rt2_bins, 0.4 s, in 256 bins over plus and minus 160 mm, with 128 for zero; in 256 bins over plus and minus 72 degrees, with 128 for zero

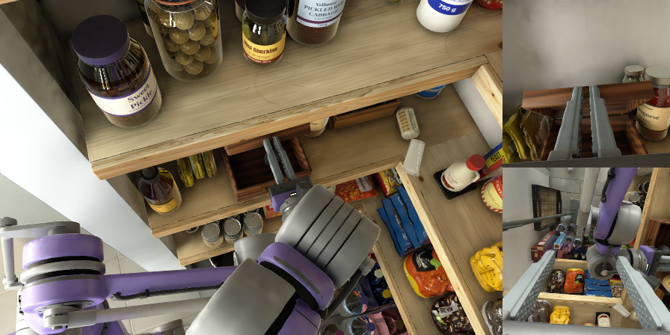R 406 77 357, 0 0 -100, 0 100 0, 80. L 469 356 193, 0 99 -10, 100 0 0, 8. Camera 316 17 952, 12 37 -92, 95 -30 0

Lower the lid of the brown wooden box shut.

0 128 128 128 128 128 128 0 128 97 86 128 128 128 254
